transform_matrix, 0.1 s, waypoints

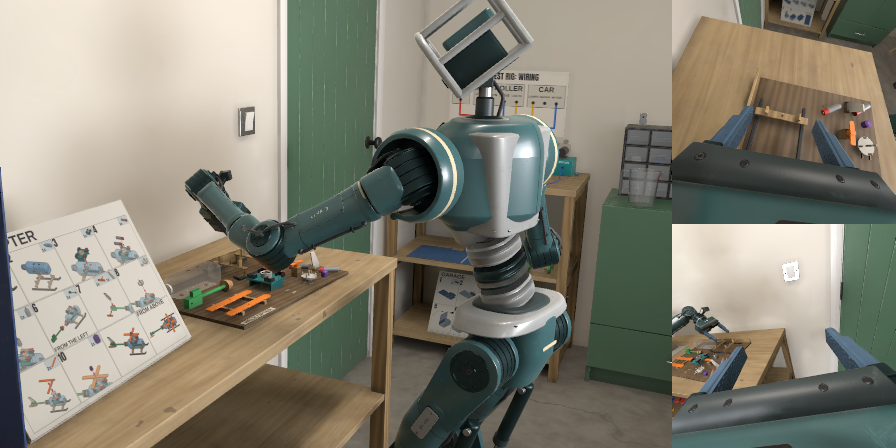R 394 -407 1114, 86 50 -7, 50 -86 3, 110. L 594 167 962, 13 -70 -70, -98 -18 0, 83. Base. Camera -734 1358 1423, 63 -74 -24, -76 -65 2
right matrix: 0.046 0.503 0.863 0.394 0.061 -0.864 0.500 -0.407 0.997 0.029 -0.070 1.114; gripper: 0.110
left matrix: 0.124 -0.984 0.127 0.594 -0.688 -0.178 -0.704 0.167 0.715 0.000 -0.699 0.962; gripper: 0.083
base: 0.000 0.000 0.000

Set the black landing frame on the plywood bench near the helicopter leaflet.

left matrix: 0.121 -0.984 0.128 0.593 -0.679 -0.176 -0.712 0.167 0.724 -0.001 -0.690 0.961
